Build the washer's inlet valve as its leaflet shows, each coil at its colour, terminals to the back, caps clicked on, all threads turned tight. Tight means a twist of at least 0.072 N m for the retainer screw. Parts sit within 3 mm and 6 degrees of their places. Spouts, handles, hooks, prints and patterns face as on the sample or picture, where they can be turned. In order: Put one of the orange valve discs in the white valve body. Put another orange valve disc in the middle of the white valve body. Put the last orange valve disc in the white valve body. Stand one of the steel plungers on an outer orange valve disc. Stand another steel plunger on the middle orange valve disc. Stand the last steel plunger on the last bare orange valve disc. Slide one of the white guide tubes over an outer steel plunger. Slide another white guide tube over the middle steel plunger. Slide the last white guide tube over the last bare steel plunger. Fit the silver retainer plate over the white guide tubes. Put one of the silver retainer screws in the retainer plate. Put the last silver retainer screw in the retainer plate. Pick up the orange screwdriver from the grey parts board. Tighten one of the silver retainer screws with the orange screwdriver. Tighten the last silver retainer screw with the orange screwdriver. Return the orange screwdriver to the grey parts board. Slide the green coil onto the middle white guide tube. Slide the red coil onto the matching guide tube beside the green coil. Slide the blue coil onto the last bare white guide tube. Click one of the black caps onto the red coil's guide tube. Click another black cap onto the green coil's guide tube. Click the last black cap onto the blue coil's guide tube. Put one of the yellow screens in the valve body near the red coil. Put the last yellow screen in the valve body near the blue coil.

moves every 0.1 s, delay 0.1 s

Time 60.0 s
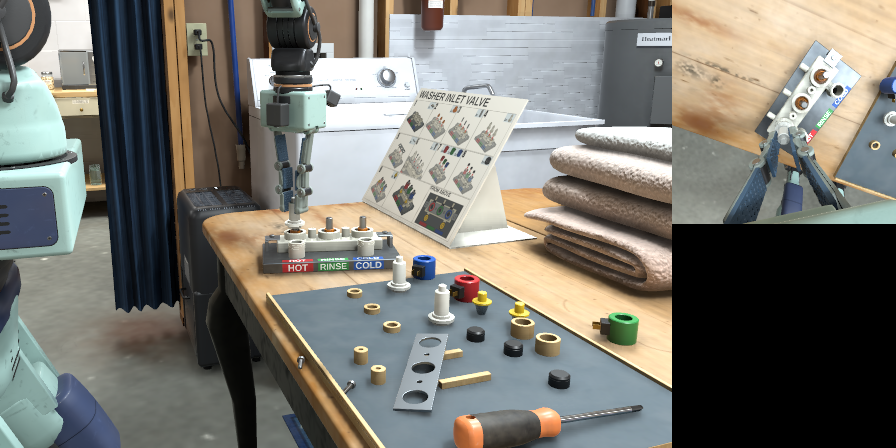C514 R481562527498600500583502444018e463429467

R500505500
R500504500
R500503500
R500502500
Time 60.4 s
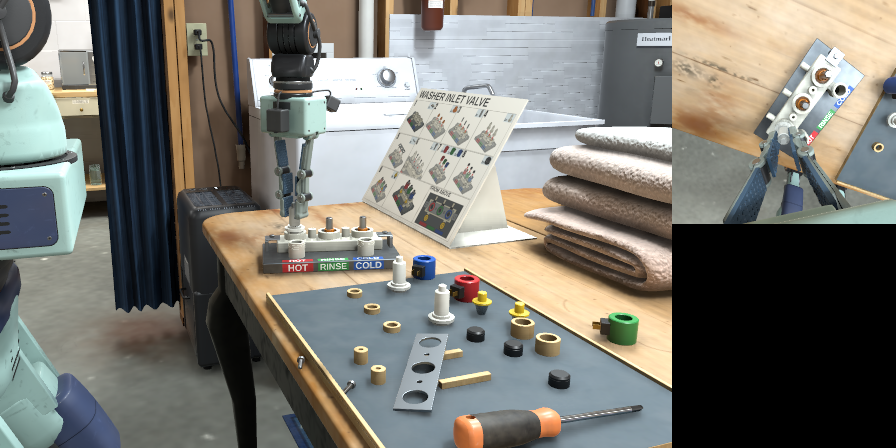C514 R481564527498600500583502444018e463430468

R500502500
R500502500
hold
hold
R500501500500500500510
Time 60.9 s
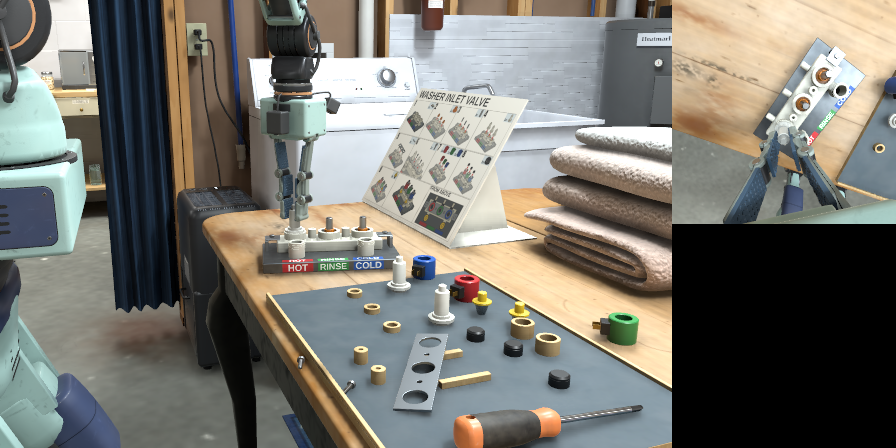C514 R481564527498600500583502444018e463431469

R500501500500500500509
hold
hold
R500496500
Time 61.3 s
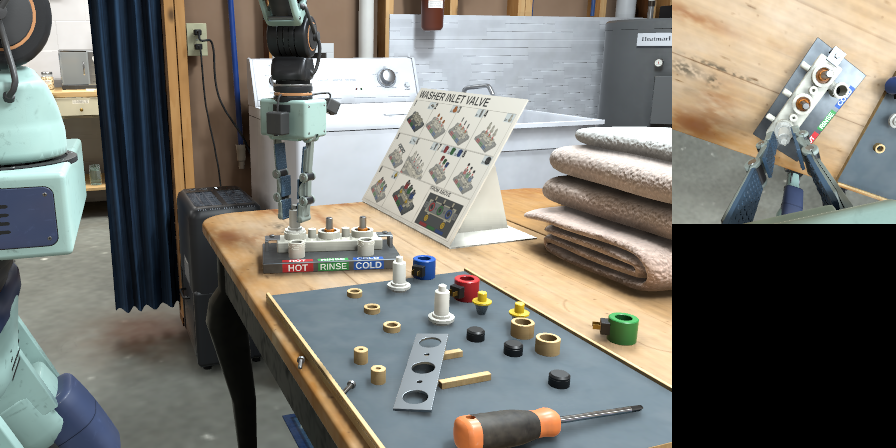C514 R481564527498600500583502444028e463431469

R500489500
R501483499
R503478497
R510479490
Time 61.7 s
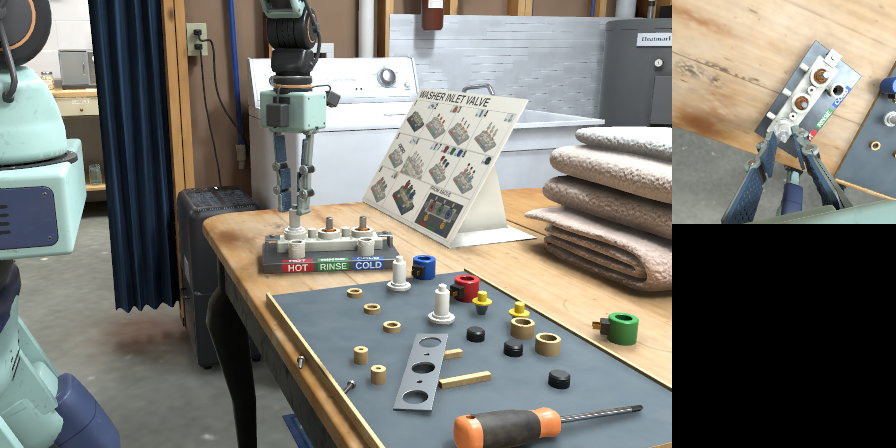C514 R481559527498600500583502444028e462427465

R520484478
R529490469500500500505
R534494464
R534497463
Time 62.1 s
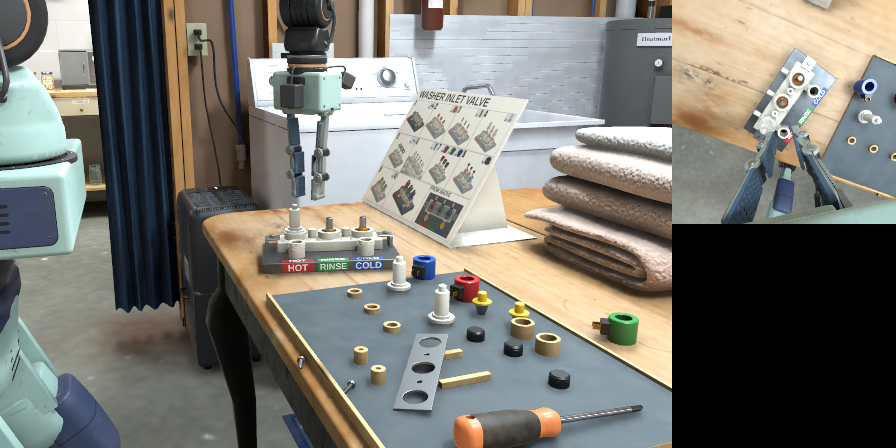C514 R493552515499600501583502445033e464423456

R534499463499500500500e513499477
R535500462e514501477
R535502462
R535504462
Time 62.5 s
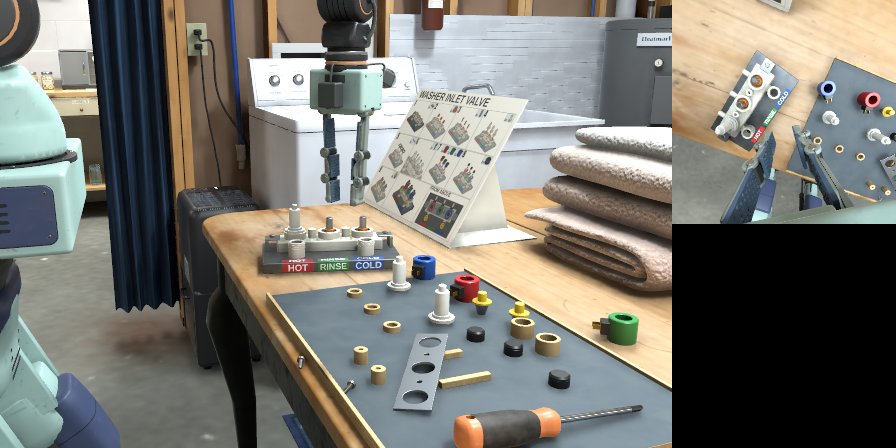C514 R507552501498600500583502445033e470424446

R534508464499500499500
R530513469
R520519479
R513520487
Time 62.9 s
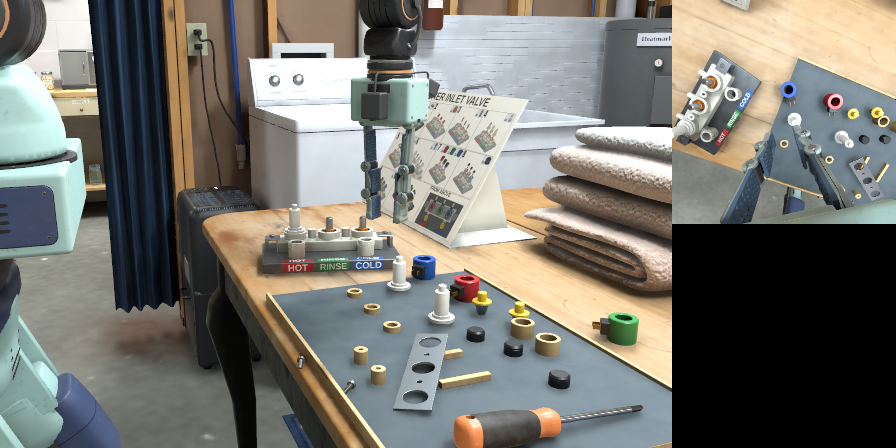C514 R520557487499600500583501445033e476428440

R505517494
R501510499
hold
R500502500
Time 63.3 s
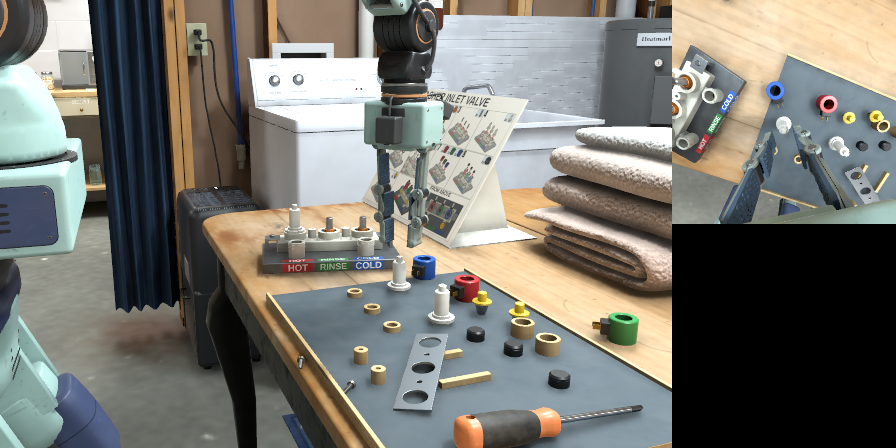C514 R523563484499600500583501445033e478430441

R500501500
hold
hold
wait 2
R499505500
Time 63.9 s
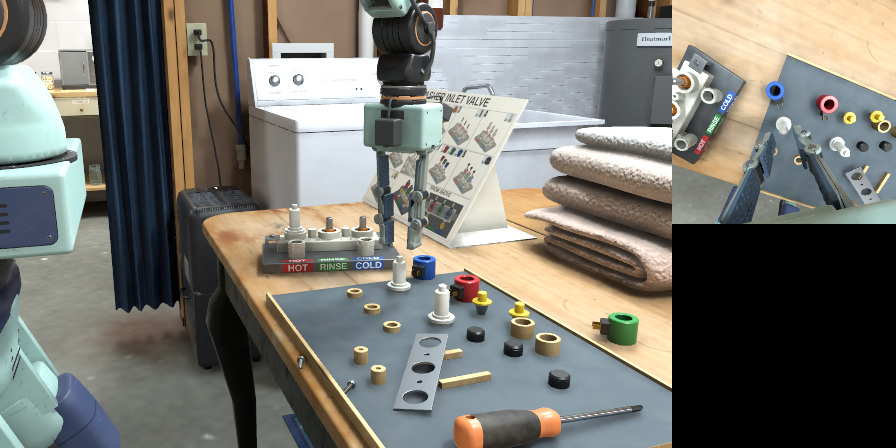C514 R523563484499600500583500445033e478430441

R499512500501500500500
R499519500
R500522499
R500518500
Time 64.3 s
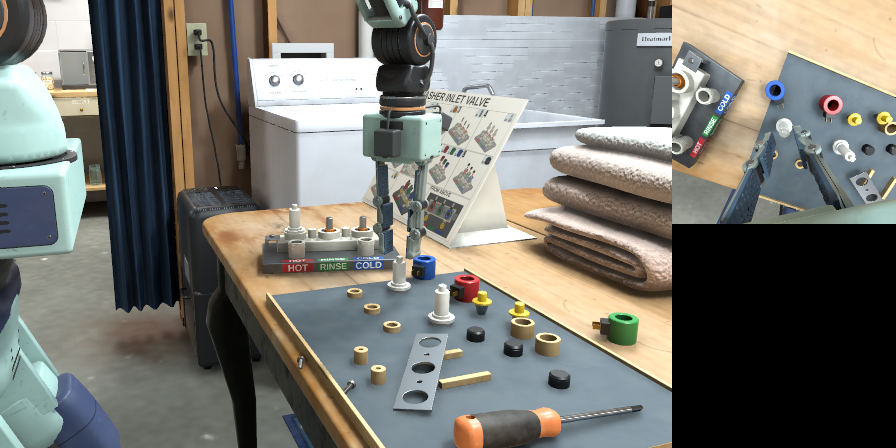C514 R522569484499600500583501445033e481434442

R500511500
R500504500
R500502500
hold
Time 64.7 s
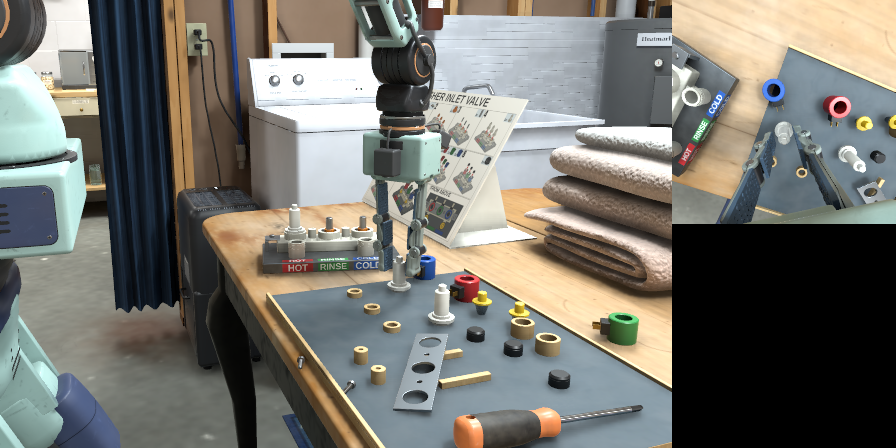C514 R522573484499600500583501445033e483436443

hold
R500499500500500500483
hold
R500500500
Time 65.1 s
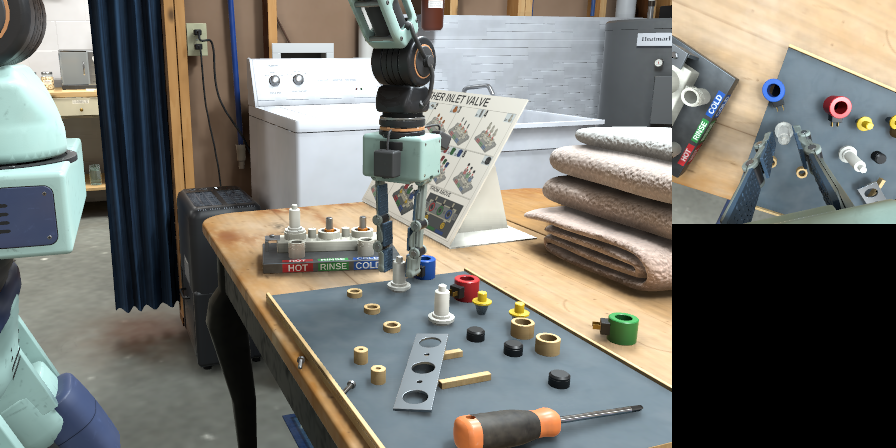C514 R522573484499600500583501445027e482436443

hold
R500499500
R500492500
R499483501500500500496
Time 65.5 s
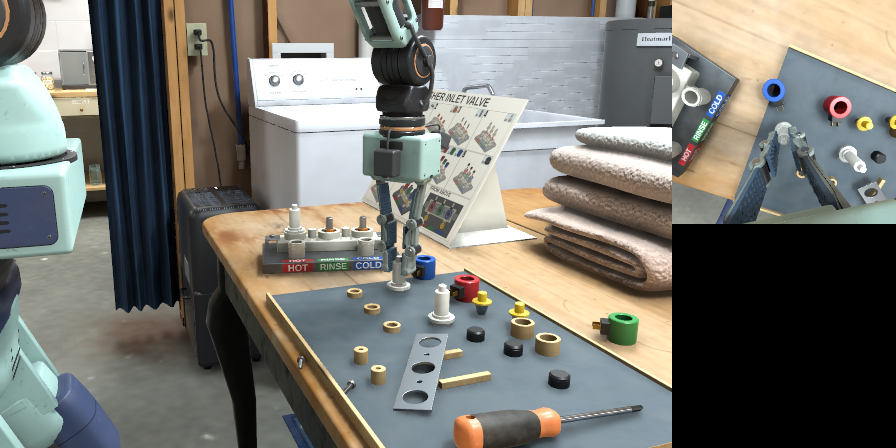C514 R522573484499600500583501445018e482435443

R497471504
R494461510
R489460518
R484465527
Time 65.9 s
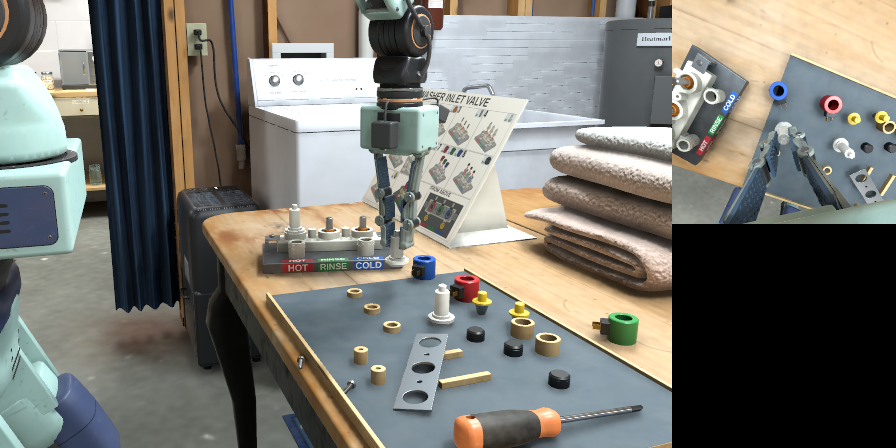C514 R520559487500600501583501445018e475427442

R480475536
R477484541
R475493544
R474498546e495505521
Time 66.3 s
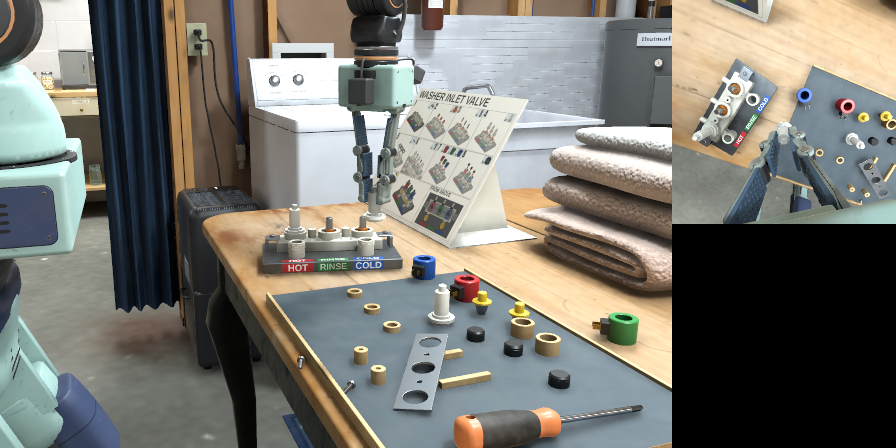C514 R511549503499600500583501445018e469424450

R473501547501500500500
R474503546
R477507539
R483511531
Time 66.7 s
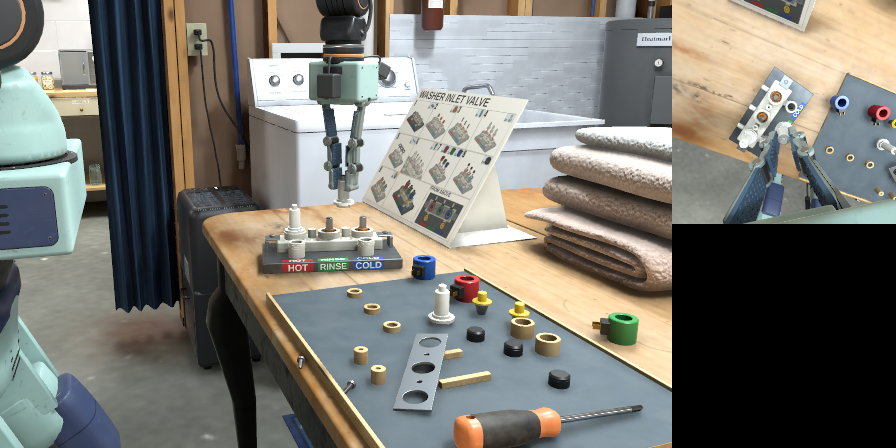C514 R499550523499600500583501445018e467428460

R491511518
R496510507
R499506501
R500503500
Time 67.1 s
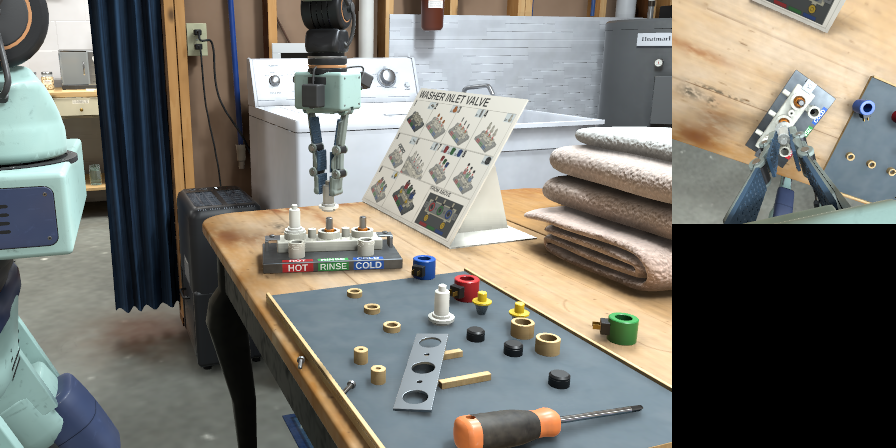C514 R495555529499600501583501445018e467431464

hold
hold
R500500500
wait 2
R500502500
R501504500500499501500
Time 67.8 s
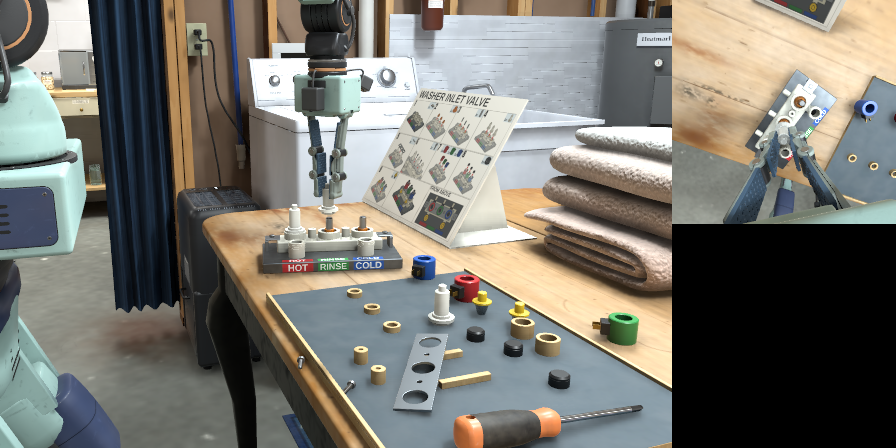C514 R495555529499600501583501445018e467431465

R501505501
R501504501
R500503500
R500503500
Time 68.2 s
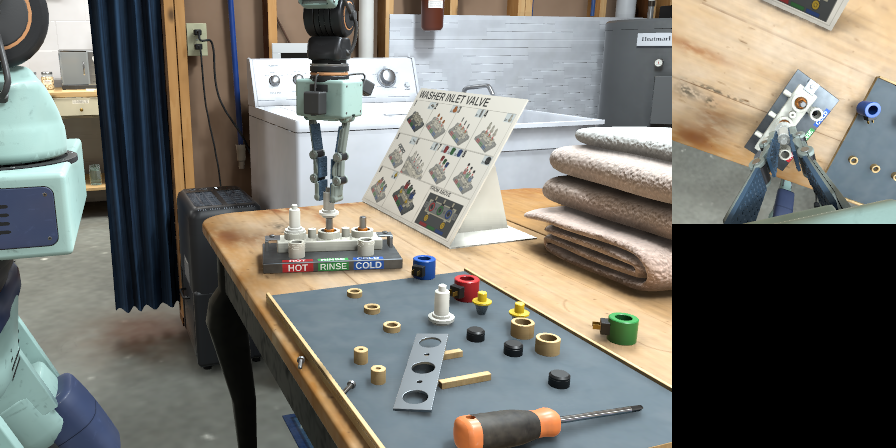C514 R496557529498600501584502445018e468433465

R500504500
R500505500
R500505499
R500506499
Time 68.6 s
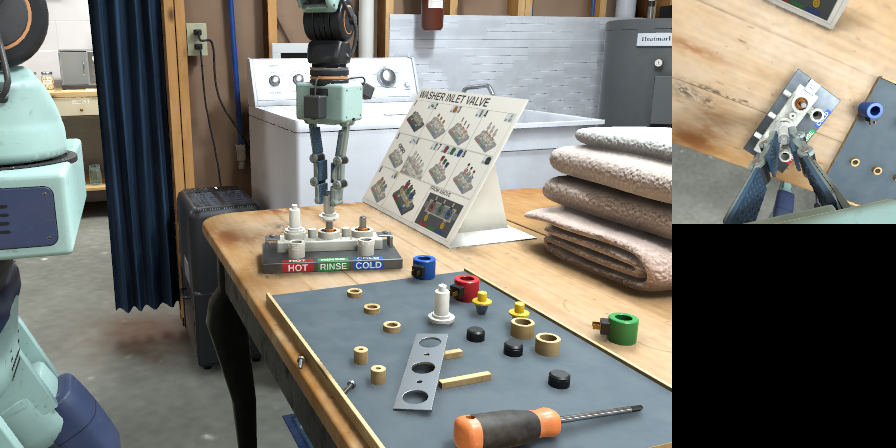C514 R496559529498600501584502445018e469434466

R500506500
R500506501
R500505500
R500505500
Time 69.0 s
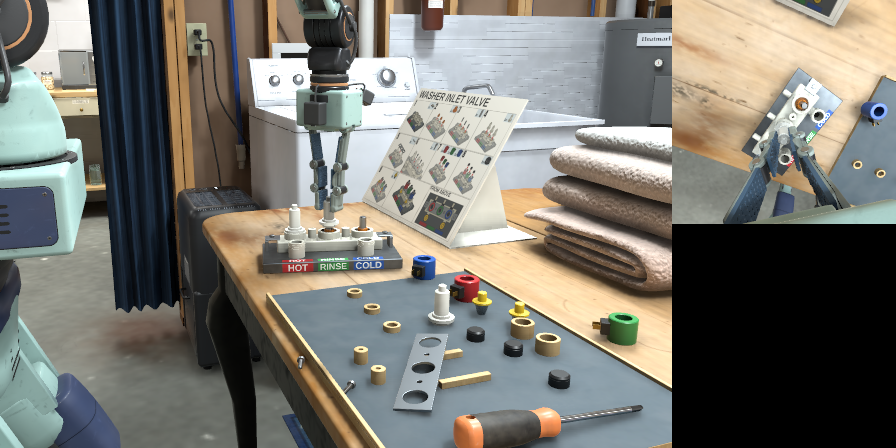C514 R496561529498600501584502445018e470435467

R500505500
R500505500
R500504500
R500503500
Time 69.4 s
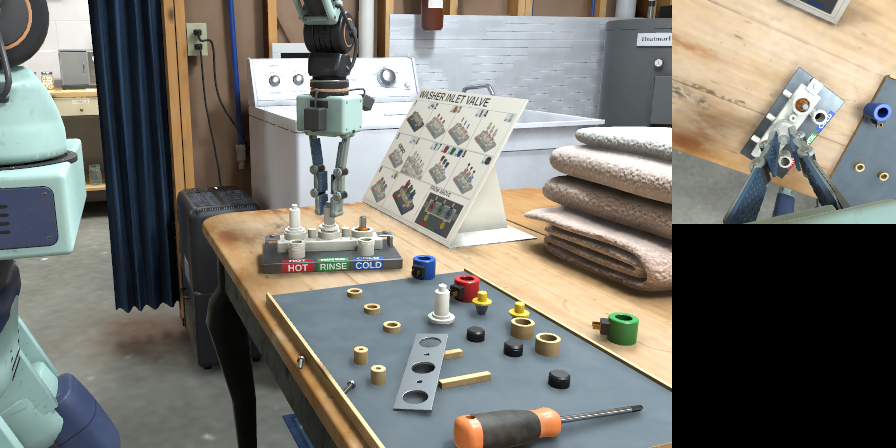C514 R496563529498600501584502445018e470436467

R500502500
R500502500
hold
hold
hold
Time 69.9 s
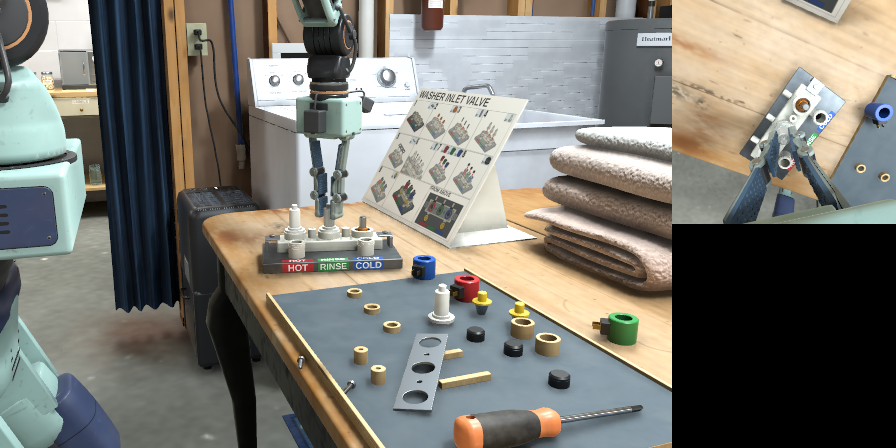C514 R496564529499600501584502445018e470436468

R500501500500500500510
R500501500500500500509
hold
hold
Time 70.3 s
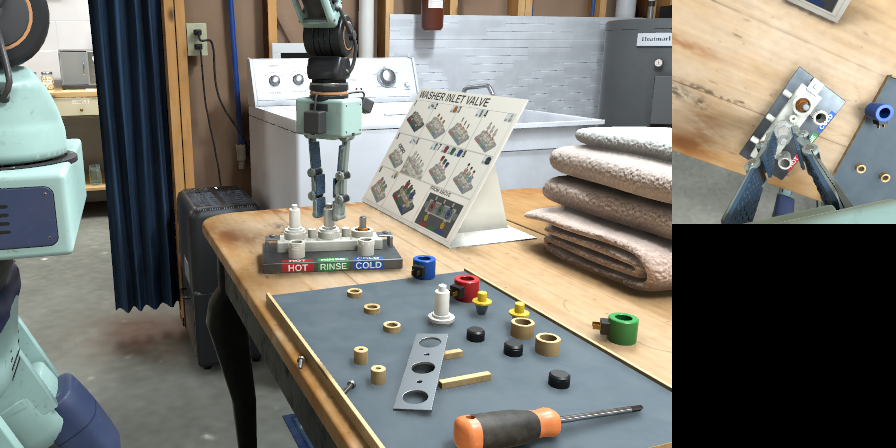C514 R496564529499600501584501445028e470436468

R500498500
R500492500
R500485500
R501478496
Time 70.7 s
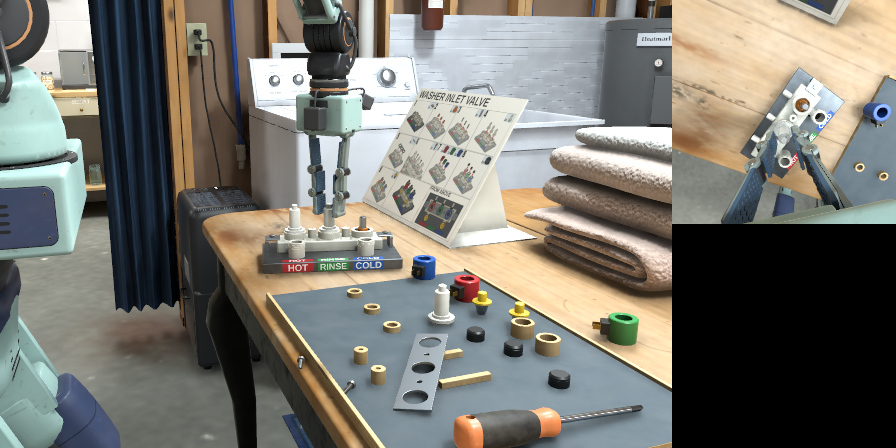C514 R496561529499600501584502445027e469435466

R504475490
R511479477
R518485464500501500505
R521491456
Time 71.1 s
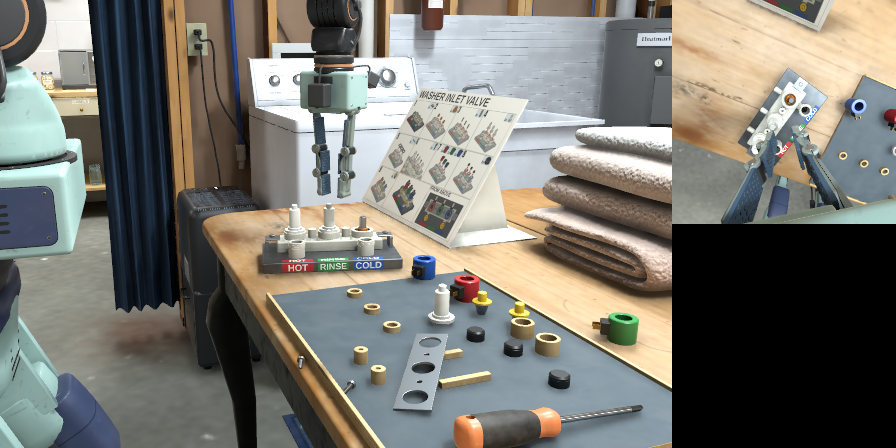C514 R501552520499600501584501445030e468428458

R522495454499500501500
R523497452
R522499453
R522500452
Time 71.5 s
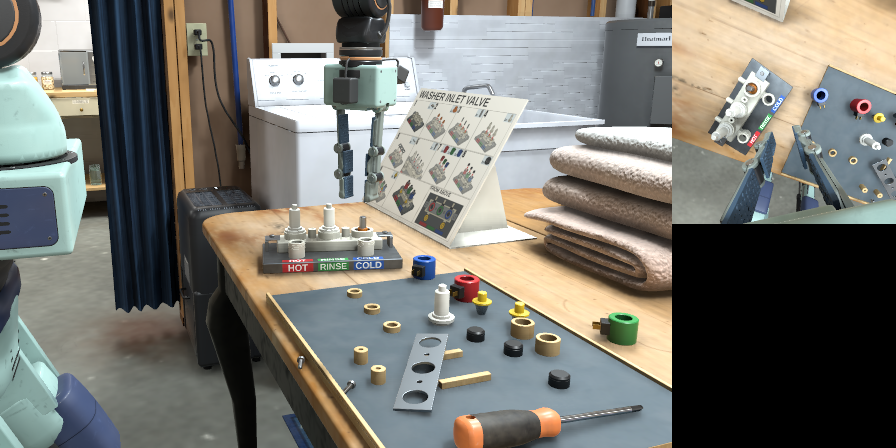C514 R510550500498600501584502445033e470424446

R522500453
R522500452e505497473
R522501453e506499474
R522502453e505501476
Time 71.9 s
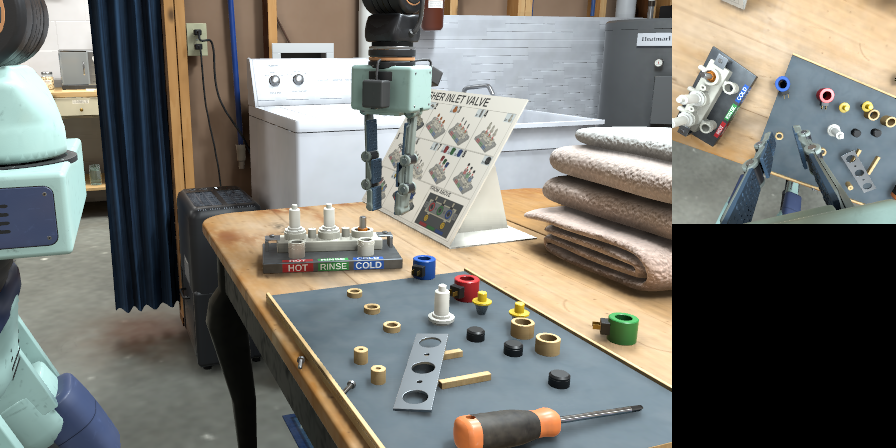C514 R520550479498600501584502445033e472422434

R522505453e506503478
R522508453499500499500e508505478
R521512457
R516519467
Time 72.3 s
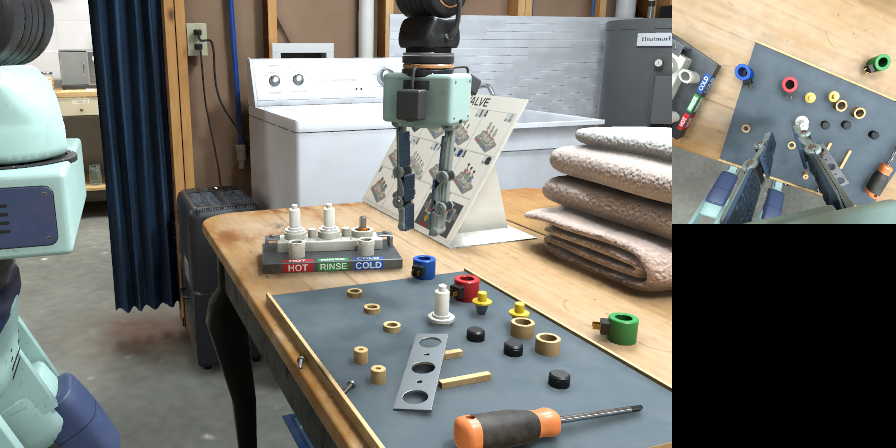C514 R530554459499600500584501445033e475424424

R510523479
R505519490499500500500
R502513496
R500506500
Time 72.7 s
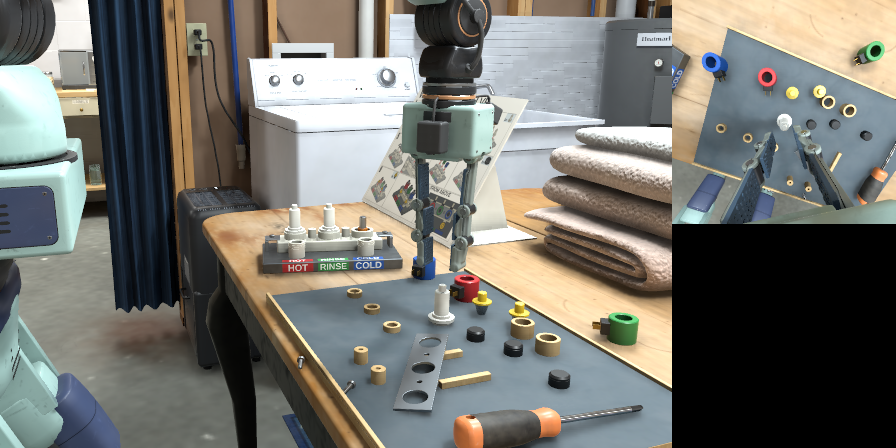C514 R533562453498600500584501445033e480429422

R499503501
R500501501
hold
hold
R500500500
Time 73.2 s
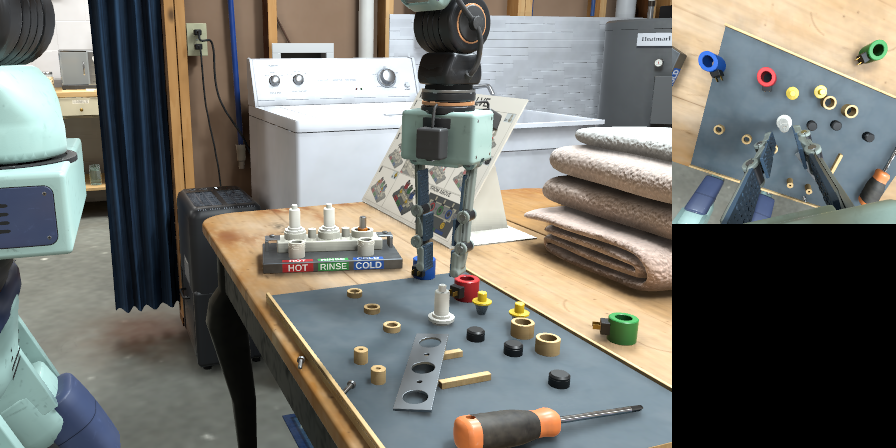C514 R533563453499600500584501445033e480430423

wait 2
R501506500
R501512501501500500500
R501519501
R501523500
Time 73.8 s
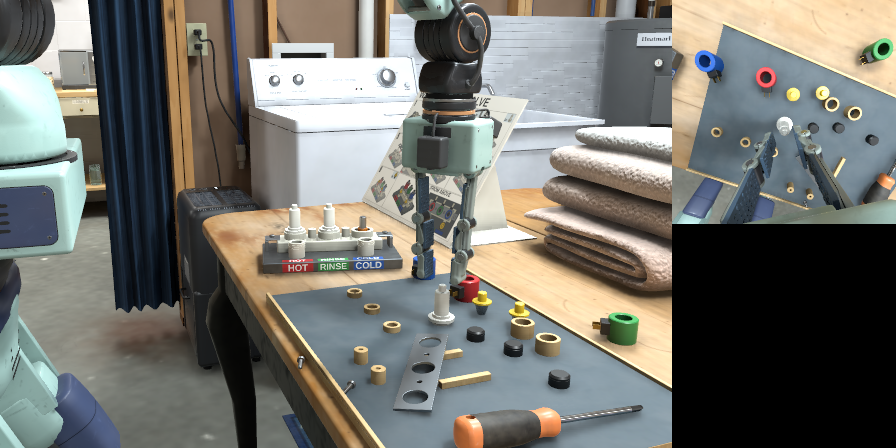C514 R533568454499600500584501445033e483432423

R501519500
R500512500
R500505500
hold
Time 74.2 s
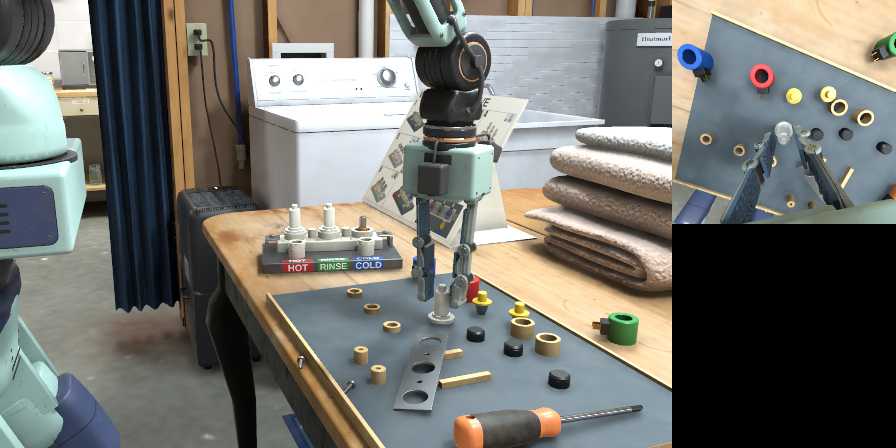C514 R533574454499600501584501445033e485436424

hold
R500500500500500499483
hold
hold
hold
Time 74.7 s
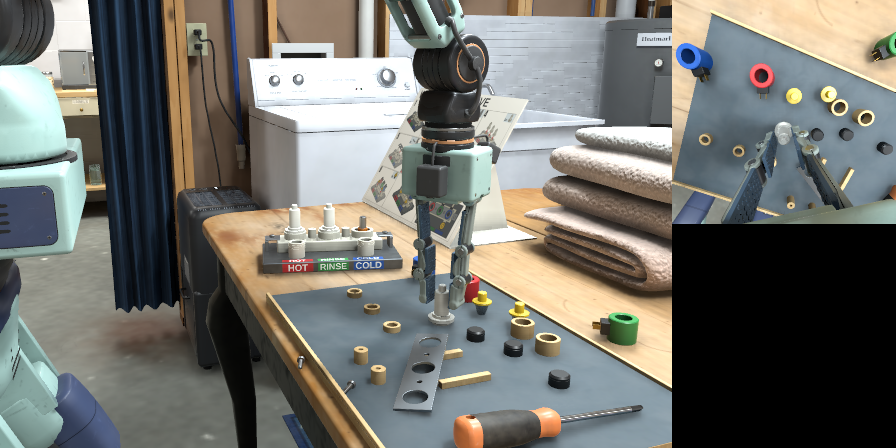C514 R533574454500600501584501445019e485436424

R500498500
R500492500
R499485501500500500496
R498473505
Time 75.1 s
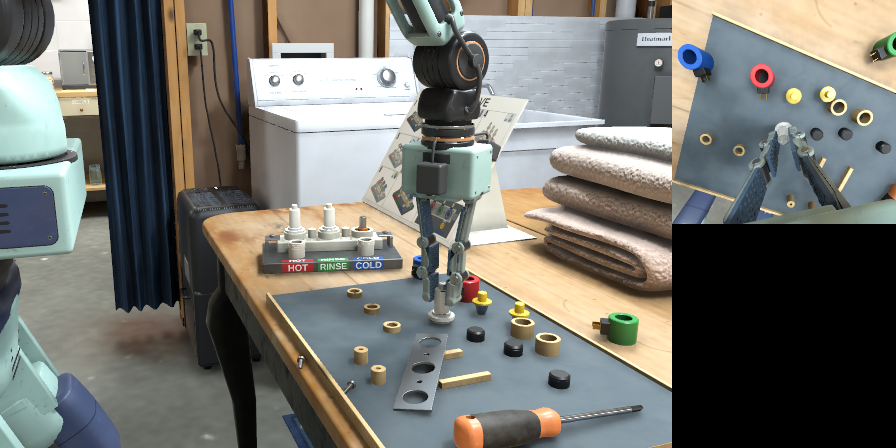C514 R533570454500600501584501445018e483434424

R497463510
R495462518500500501500
R492467526
R491473534
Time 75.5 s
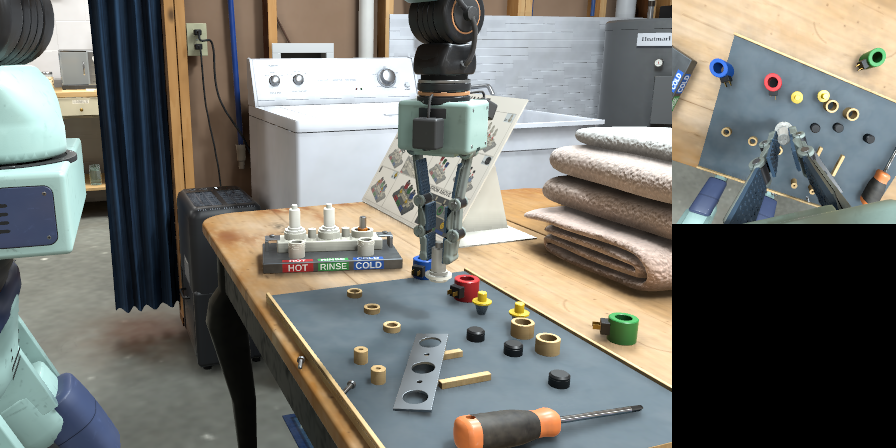C514 R532556460500600501583501445018e476425426

R489479539
R488486544
R487491547
R485495550
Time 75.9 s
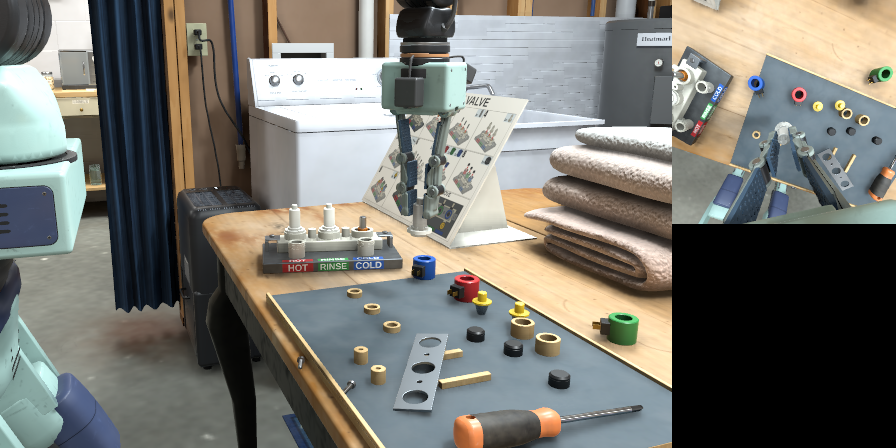C514 R526548480499600500584501445018e473423435

R486498550501500500500
R486500549
R486500548
R486501549e501510524
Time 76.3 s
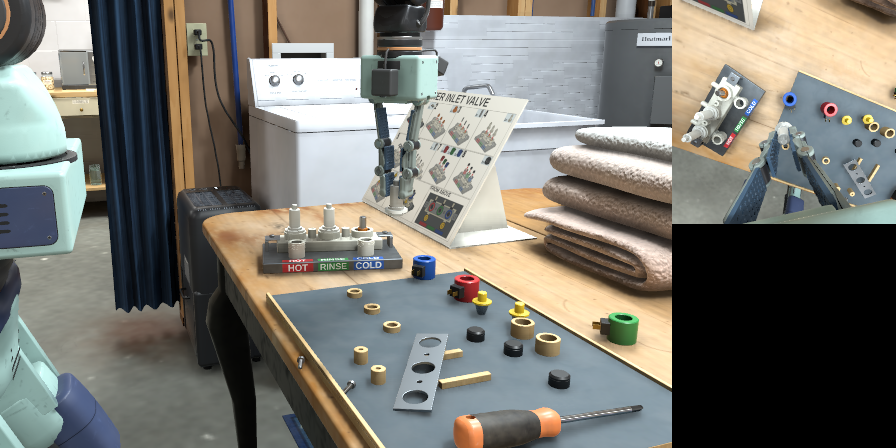C514 R519547501499600500584501445018e472426446

R486502549e502512525
R486505549e501514528
R487507546e500516528
R489511539e500516525
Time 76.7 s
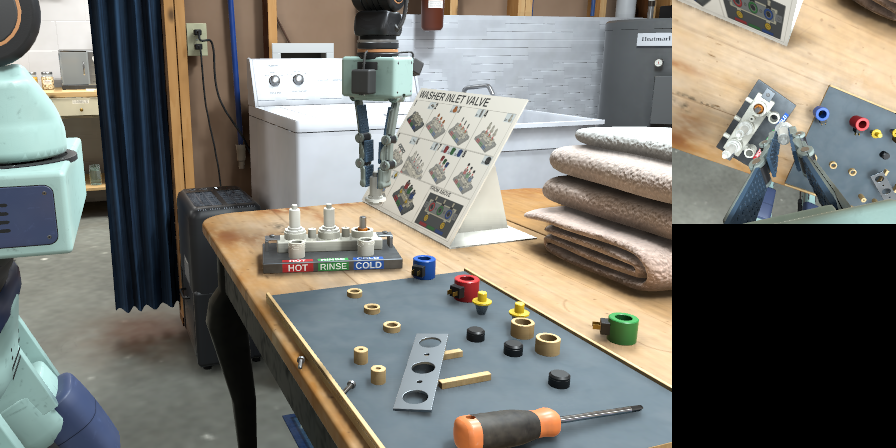C514 R513549520499600500584501445018e473433459

R492513530e501515520
R495513518e502511512
R498510506
R500506501
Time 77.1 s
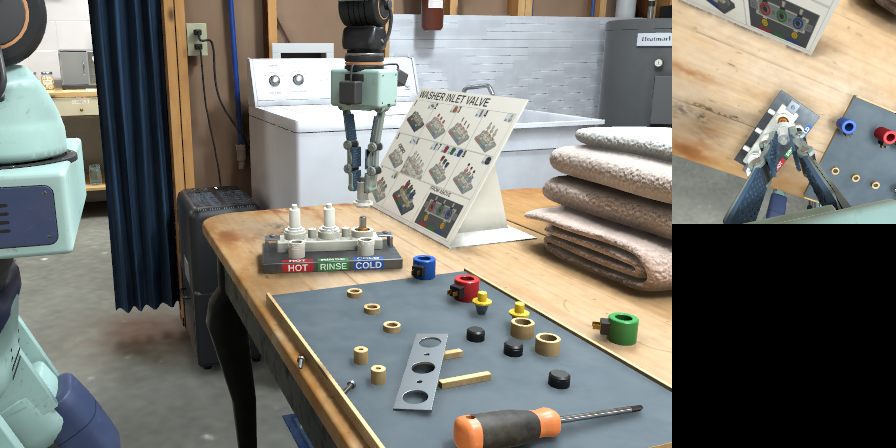C514 R510554531499600500583501445018e474438465

R500503500
hold
hold
hold
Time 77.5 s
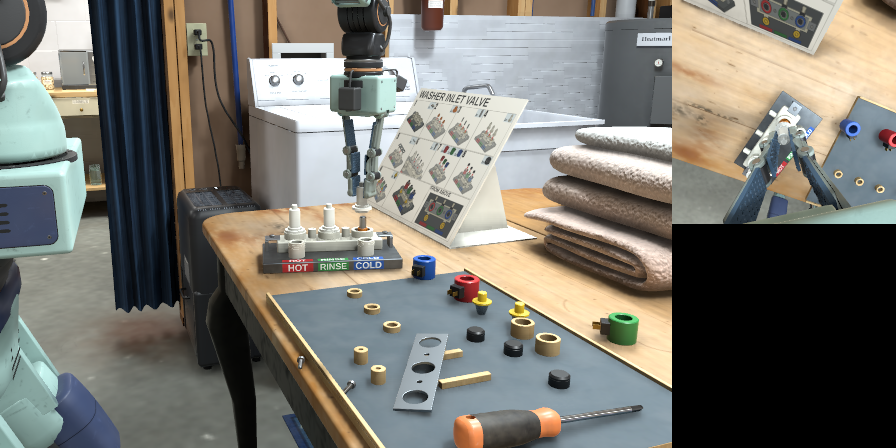C514 R510555531499600501584502445018e474438465

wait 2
R501502499
R501504499500500499500
R501505499
R500504500
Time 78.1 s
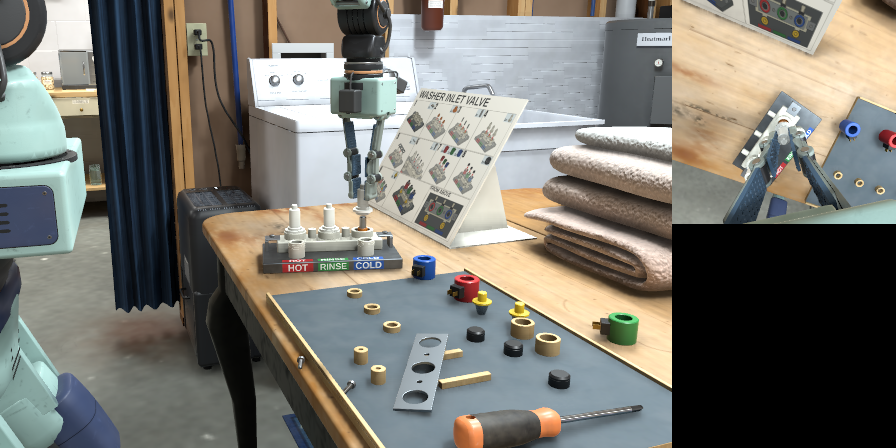C514 R510556531500600501584501445018e474439465

R500503500
R500503500
R500503500
R500505500
